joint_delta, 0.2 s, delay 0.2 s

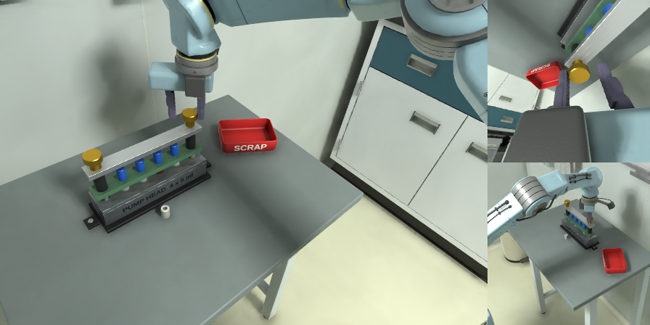R joints 13 58 39 62 -59 84 -142, 716 41 157, 0 0 -100, 64 77 0, 40. Torso joints 529. Camera 297 335 527, 50 -52 -69, -65 -75 8

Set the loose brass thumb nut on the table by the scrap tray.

R485480454531557459829500
